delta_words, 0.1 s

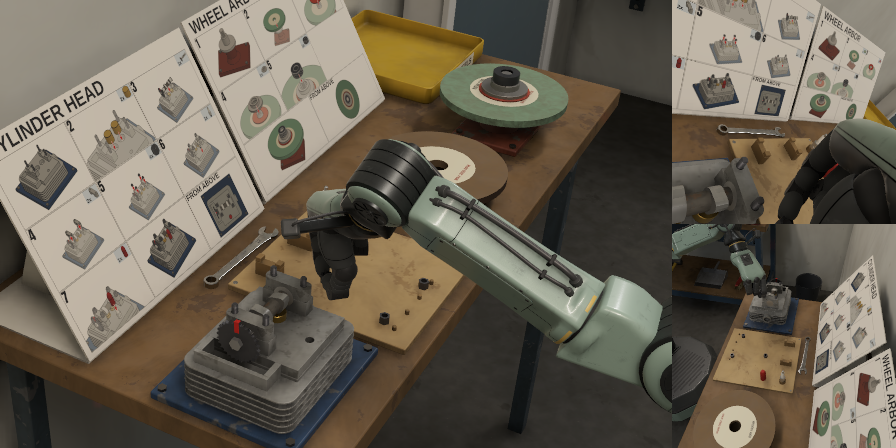R 32 795 1089, -2 100 7, -23 -7 97, 1, tips 22 40 128, 25 67 131, 8 54 76, -13 51 68. Camera 918, 3 55 84, 100 -5 0

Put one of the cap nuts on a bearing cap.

R left 32 up 20 near 31 tipnear 1 cw 5 close 1t501506498i501495497m500500500r500499500
